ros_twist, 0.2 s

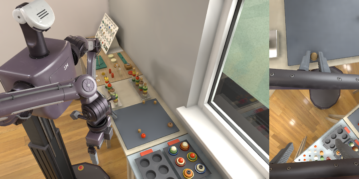R 389 -213 478, 0 0 -100, 0 100 0, 110. L 219 331 34, 45 22 -87, 45 -89 0, 19. Base. Camera 636 -639 1166, -21 73 -65, 96 27 0

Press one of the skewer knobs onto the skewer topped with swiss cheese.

right_twist: {linear: {x: 0.000, y: 0.000, z: 0.000}, angular: {x: 0.00, y: 0.00, z: 0.00}}
right_gripper: {position: 0.110}
left_twist: {linear: {x: -0.008, y: 0.012, z: 0.028}, angular: {x: 0.00, y: 0.00, z: 0.00}}
left_gripper: {position: 0.000}
cmd_vel: {linear: {x: 0.000, y: 0.000}, angular: {z: 0.00}}
